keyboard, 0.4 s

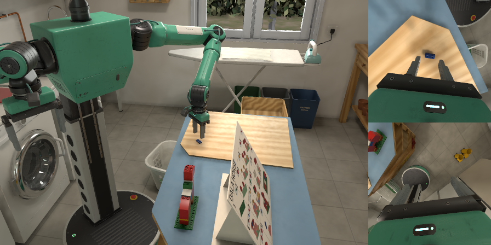R -385 427 672, 0 100 0, -71 0 -71, 110. L 57 779 1232, 0 100 0, -52 0 85, 49. Base. Camera 840, -1 50 86, 100 2 0

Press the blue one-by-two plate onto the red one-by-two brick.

L> d1 f5 e1 j1
